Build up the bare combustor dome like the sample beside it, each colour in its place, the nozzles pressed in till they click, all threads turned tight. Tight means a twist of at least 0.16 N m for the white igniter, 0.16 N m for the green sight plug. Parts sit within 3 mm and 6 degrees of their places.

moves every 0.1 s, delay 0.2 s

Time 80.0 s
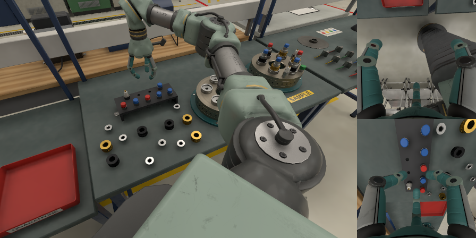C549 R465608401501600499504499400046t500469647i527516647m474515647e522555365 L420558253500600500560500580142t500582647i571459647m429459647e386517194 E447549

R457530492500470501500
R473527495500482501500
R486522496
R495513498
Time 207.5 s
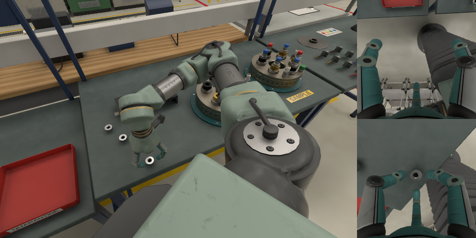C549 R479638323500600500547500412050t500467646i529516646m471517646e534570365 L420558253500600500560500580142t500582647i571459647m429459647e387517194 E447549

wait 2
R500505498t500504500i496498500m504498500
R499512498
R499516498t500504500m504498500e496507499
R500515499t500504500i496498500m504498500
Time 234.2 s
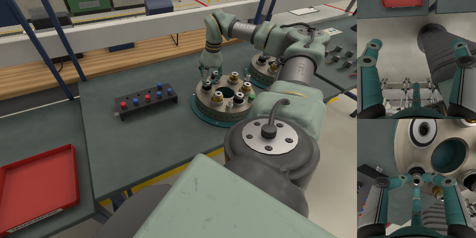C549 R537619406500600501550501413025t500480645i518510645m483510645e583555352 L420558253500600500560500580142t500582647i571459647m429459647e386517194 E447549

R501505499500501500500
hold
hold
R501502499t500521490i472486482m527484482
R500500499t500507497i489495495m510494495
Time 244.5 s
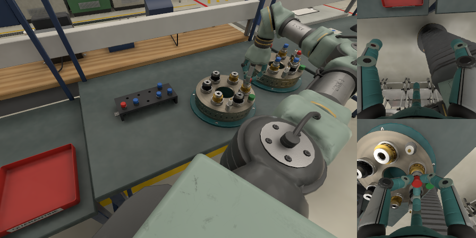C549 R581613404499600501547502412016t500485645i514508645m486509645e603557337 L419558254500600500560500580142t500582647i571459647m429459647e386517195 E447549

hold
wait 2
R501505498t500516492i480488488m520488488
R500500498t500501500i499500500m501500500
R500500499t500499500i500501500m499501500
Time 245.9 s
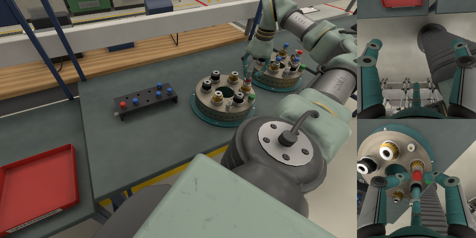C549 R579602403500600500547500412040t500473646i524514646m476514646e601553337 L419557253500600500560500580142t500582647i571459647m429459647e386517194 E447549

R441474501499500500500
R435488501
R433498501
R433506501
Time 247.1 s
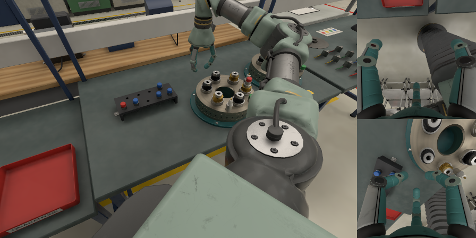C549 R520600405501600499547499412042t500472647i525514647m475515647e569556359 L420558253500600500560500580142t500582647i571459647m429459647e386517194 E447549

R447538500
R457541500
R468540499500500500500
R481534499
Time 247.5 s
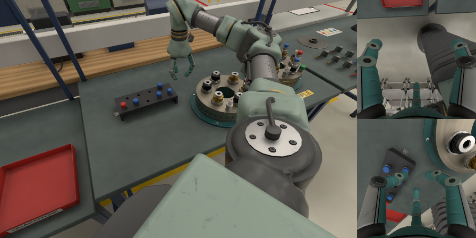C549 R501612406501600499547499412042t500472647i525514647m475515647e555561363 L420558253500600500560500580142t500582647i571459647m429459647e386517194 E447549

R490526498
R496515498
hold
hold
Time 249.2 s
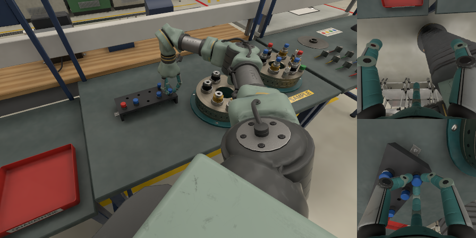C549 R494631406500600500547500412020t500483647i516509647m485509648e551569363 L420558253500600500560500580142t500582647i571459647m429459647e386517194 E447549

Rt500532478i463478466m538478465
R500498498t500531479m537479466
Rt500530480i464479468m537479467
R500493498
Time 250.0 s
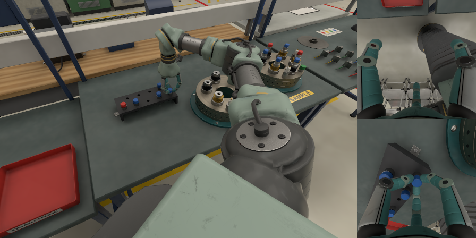C549 R494629406500600500547500412016t500485645i514509646m486508646e551568363 L420558253500600500560500580142t500582647i571459647m429459647e386517194 E447549

R502463498t500526484i468481474m533481473
R507456500t500528481i465479470m535480469
R516449502t500530480i464478468m537479467
R528447504
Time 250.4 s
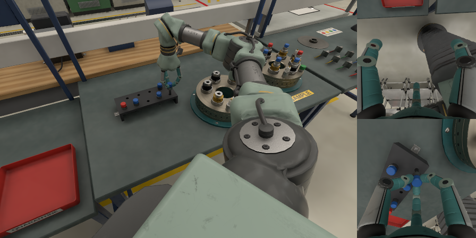C549 R495619406500600500547500412016t500485646i514509646m486508646e552563364 L420558253500600500560500580142t500582647i571459647m429459647e386517194 E447549

R541451506
R552459508
R559467510
R562474510
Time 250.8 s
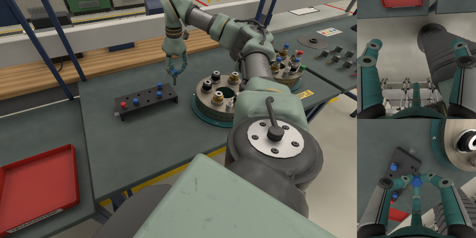C549 R504603408500600501547501412016t500485645i514509646m487508646e559556363 L420558253500600500560500580142t500582647i571459647m429459647e386517194 E447549

R564479511
R565484511
R566488511
R567492511
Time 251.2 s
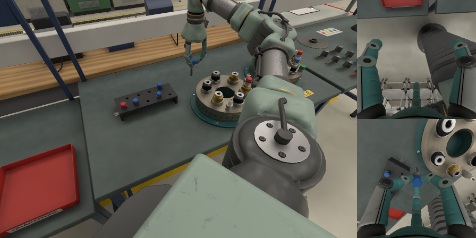C549 R524595412500600500547500412016t500485645i514509646m487508646e570553359 L420558253500600500560500580142t500582647i571459647m429459647e386517194 E447549

R567495511
R567498511
R567501511
R563505510
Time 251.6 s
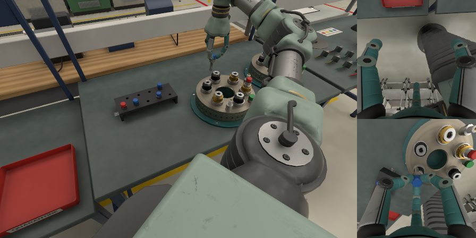C549 R546593417499600500547500412016t500485645i514509646m487508646e577552355 L420558253500600500560500580142t500582647i571459647m429459647e386517194 E447549

R556508509
R543511507
R529512504
R515510501
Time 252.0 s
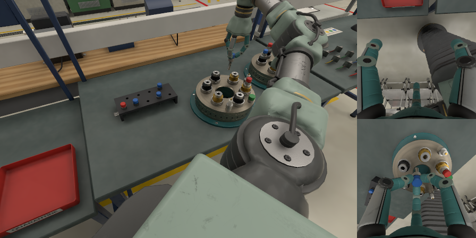C549 R566595421499600500547500412016t500485645i514509646m487508646e580552353 L419558253500600500560500580142t500582647i571459647m429459647e386517194 E447549

R507506499500501499500
hold
hold
hold
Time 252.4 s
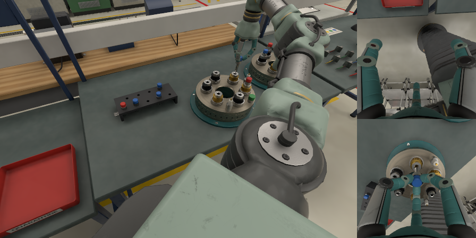C549 R571599422500600500547500412016t500485645i514509646m487508646e581553353 L419558253500600500560500580142t500582647i571459647m429459647e386517193 E447549

hold
hold
hold
R499498498
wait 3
R499499498
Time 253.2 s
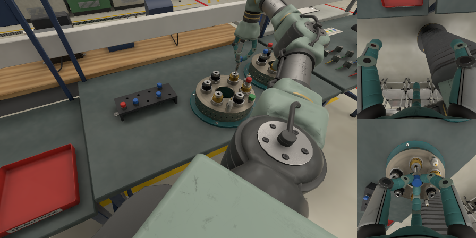C549 R571599422500600500547500412016t500485645i514509646m487508646e581553353 L419558253500600500560500580142t500582647i571459647m429459647e386517193 E447549

R498501498
R499505498
R499508498
R500511498
R500513498
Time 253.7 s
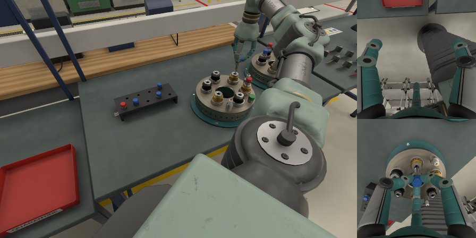C549 R571601422500600500547500412016t500485645i514509646m487508646e581553353 L419558253500600500560500580142t500582647i571459647m429459647e386517194 E447549

R501514498501500501500
R501515498
R501515498
R500516498
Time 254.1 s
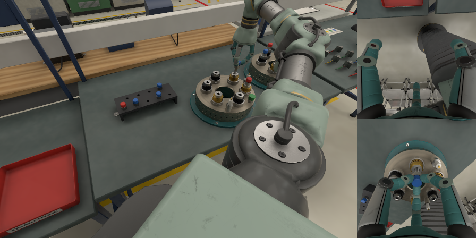C549 R571605422500600500547500412016t500485645i514509646m487508646e582554352 L419558253500600500560500580142t500582647i571459647m429459647e386517193 E447549

R500517499
R500518499
R501521500
R501518501
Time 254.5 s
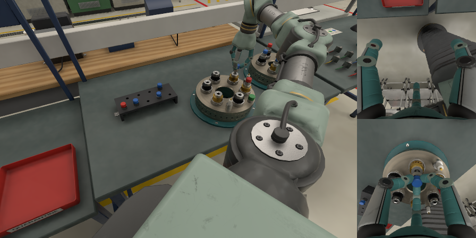C549 R571609423499600501547501412016t500485645i514509645m487508646e583555353 L419558253500600500560500580142t500582647i571459647m429459647e386517195 E447549

R502514500
R502511499
hold
hold
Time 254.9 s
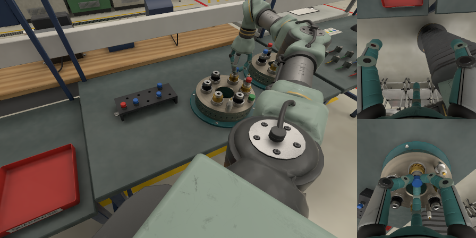C549 R571613423499600501547501412016t500485645i514509645m487508645e583555353 L420558253500600500560500580142t500582647i571459647m429459647e386517195 E447549

hold
hold
R500505499t500516492i479488488m521488487
R499500498t500499500i499500500m501500500
R499499498t500499500i501501500m499501500
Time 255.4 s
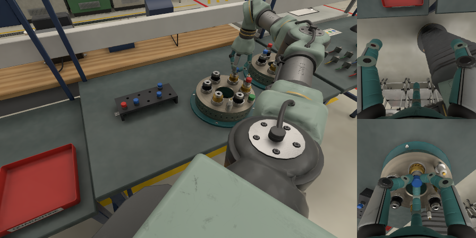C549 R572613424499600502546502411016t500485645i514508645m487508645e583555353 L419558254500600500560500580142t500582647i571459647m429459647e386517195 E447549

R499498498t500498500i502501500m498501500
R500491498t500497500i502501500m497502500
R499481497t500492500i506503500m492504500
R496467496t500491500i508505500m490506500
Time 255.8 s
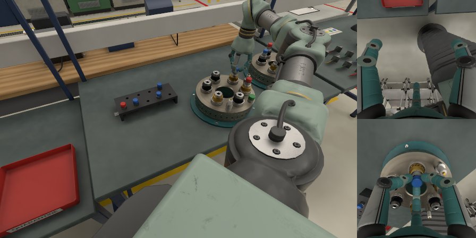C549 R571613422500600500547501411022t500482646i517510646m484509646e583555352 L419558253500600500560500580142t500582647i571459647m429459647e386517194 E447549

R491458495t500493501m492504501
R477454493499500500500t500496501i504502501
R463457490i501501501
R449469487
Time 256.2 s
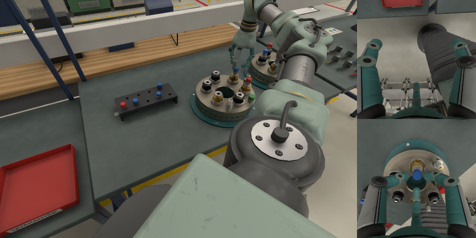C549 R569603422499600501547501412040t500473646i524514646m475514646e582553352 L419558253500600500560500580142t500582647i571459647m429459647e386517194 E447549

R441481485
R437494483
R436502482
R436509482500499500500
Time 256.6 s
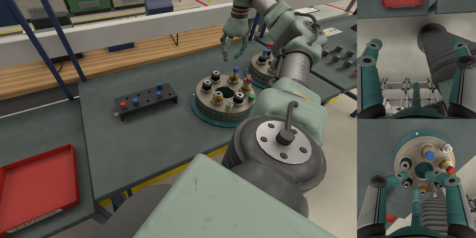C549 R553594418500600500547500412042t500472647i525515647m475514647e578553355 L419558253500600500560500580142t500582647i571459647m429459647e386517194 E447549

R436513482
R437517483
R437520483499500500500
R438523483e469508513
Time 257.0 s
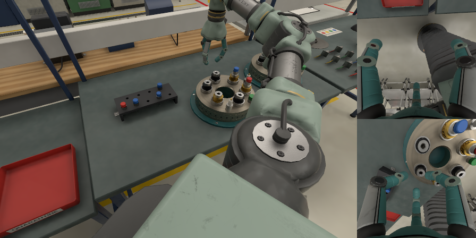C549 R532597413500600500547500412042t500472647i525515647m475514647e572554358 L419558253500600500560500580142t500582647i571459647m429459647e386517194 E447549

R439524483e466508513
R440526483
R441527483
R442530484
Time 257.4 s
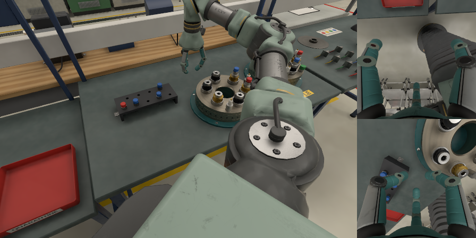C549 R512605408501600499547499412042t500472647i525515647m475514647e562557362 L420558253500600500560500580142t500582647i571459647m429459647e386517194 E447549

R444531485
R449531486
R457529487
R469524490
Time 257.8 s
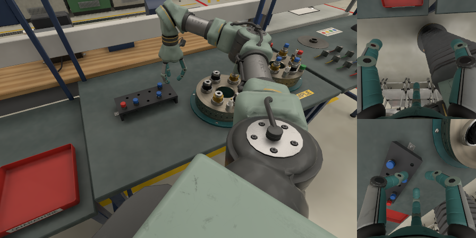C549 R493615403501600499547499412042t500472647i525515647m475514647e550562364 L420558253500600500560500580142t500582647i571459647m429459647e386517194 E447549

R480518493
R490510496500499500500
hold
hold
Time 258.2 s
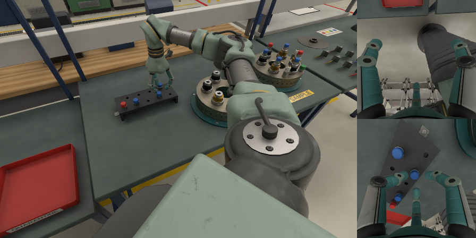C549 R483623400501600499547499412042t500472647i525515647m475514647e544566365 L420558253500600500560500580142t500582647i571459647m429459647e387517194 E447549

hold
hold
R501506498t500505500i495497500m505498500
R501512499
R501516498t500505500i495497500m505498500
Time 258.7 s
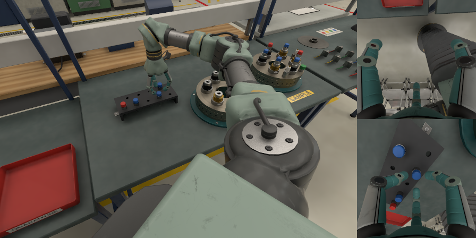C549 R482624400501600499548499412042t500472647i525514647m475514647e543566365 L420558253500600500560500580142t500582647i571459647m429459647e387517194 E447549

R501514499501500501500t500505500i495497500m505497500
R501510498t500505500i495497500m505497500
R501506498t500505500i495497500m505497500
Rt500505500i495497500m505497500
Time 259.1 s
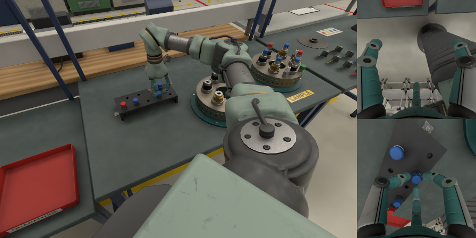C549 R482629400500600499548499412028t500479647i519511647m481511647e543569364 L420558253500600500560500580142t500582647i571459647m429459647e387517194 E447549

R500500498501500500500t500503500i495497500m505497500
Rt500506497i492496496m507496496
Rt500518490i477487485m522487485
Rt500529481i465480470m534480471
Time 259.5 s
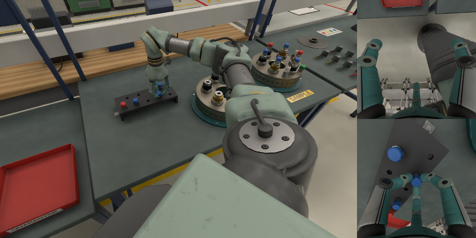C549 R482630400500600500548500412020t500482647i515509648m485509648e544569364 L420558253500600500560500580142t500582647i571459647m429459647e386517194 E447549

Rt500532478i463478465m537479466
Rt500531479i464478466m536479467
Rt500530480
Rm536479468
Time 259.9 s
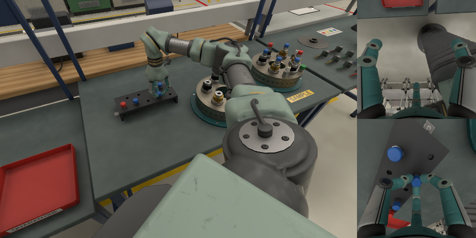C549 R482631400500600500548500412016t500484645i513509646m486508646e544569364 L420558253500600500560500580142t500582647i571459647m429459647e387517194 E447549

R501498499
R501497499
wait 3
R501491499
R501483499
R500474498
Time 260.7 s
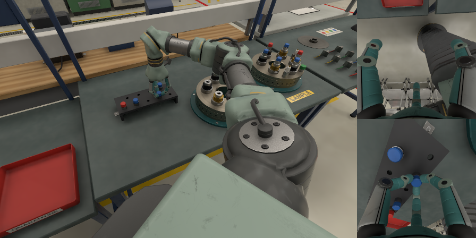C549 R482631400500600500548500412016t500484645i513509646m486508646e544569364 L420558253500600500560500580142t500582647i571459647m429459647e387517194 E447549

R500469498
R501464498
R503459498
R510451496
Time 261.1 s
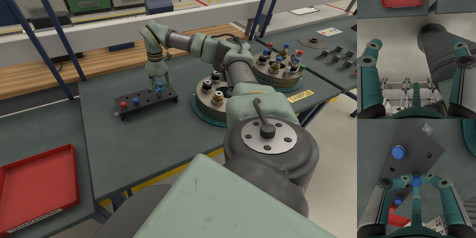C549 R482623400500600500548500412016t500484645i513509646m486508646e544565365 L420558253500600500560500580142t500582647i571459647m429459647e387517194 E447549

R519444495
R532444492
R542448490
R552457488500501500500
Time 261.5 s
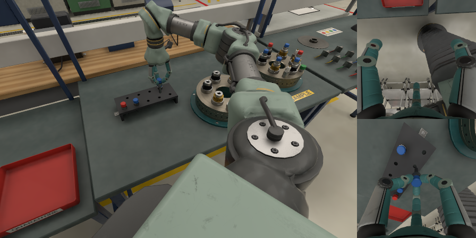C549 R486608400500600500548500412016t500484645i513509646m486508646e549557365 L420558253500600500560500580142t500582647i571459647m429459647e387517194 E447549

R558465487i465477466m537480468
R563473486
R565479486
R566484486
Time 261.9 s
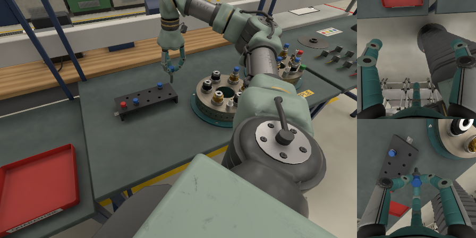C549 R503594397500600501547501412016t500484645i513508646m486508646e565552361 L420558253500600500560500580142t500582647i571459647m429459647e386517194 E447549

R566488486
R567492485
R568495485
R568499485
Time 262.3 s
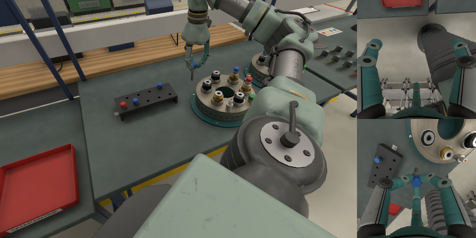C549 R524589393500600501547501412016t500484645i513508646m486508646e582552353 L420558253500600500560500580142t500582647i571459647m429459647e386517194 E447549

R568502485
R567506485e541500462
R565509486e539499461
R559513487
